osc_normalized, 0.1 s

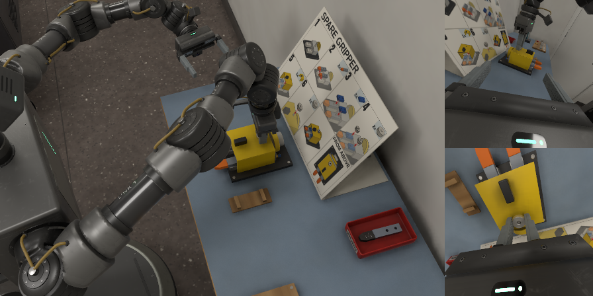R 635 -38 89, 0 0 -100, 24 97 0, 24. L 612 224 122, 10 -99 -12, -99 -10 5, 110. Base. Camera 263 -701 1190, 20 51 -84, 90 -43 -5

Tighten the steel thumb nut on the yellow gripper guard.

[0.000, 0.000, 0.000, 0.000, 0.000, 0.000, 0.30, 0.000, 0.000, 0.000, 0.000, 0.000, 0.000, -1.00, 0.000, 0.000, 0.000]
